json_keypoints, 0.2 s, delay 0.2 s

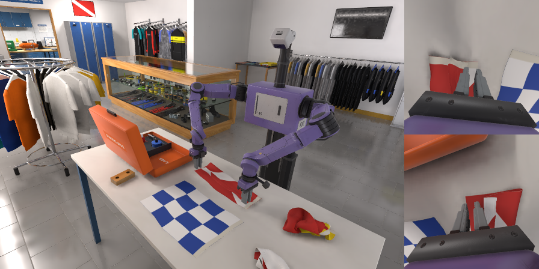R 477 -227 42, -1 0 -100, -99 11 1, 15. L 519 152 41, -1 0 -100, 99 -11 -1, 16. Base. Camera 1297 604 776, -65 -64 -41, -71 71 2
{"right": {"points": [478.3, -226.9, 161.6, 495.0, -228.5, 41.5, 459.8, -224.5, 41.8]}, "left": {"points": [520.2, 151.5, 161.4, 537.0, 149.8, 41.3, 501.7, 153.6, 41.5]}, "base": [0.0, 0.0, 0.000]}

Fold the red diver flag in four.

{"right": {"points": [478.2, -227.0, 160.1, 495.4, -228.6, 40.1, 460.3, -224.6, 40.2]}, "left": {"points": [519.8, 151.6, 160.3, 537.3, 149.8, 40.2, 502.0, 153.7, 40.3]}}
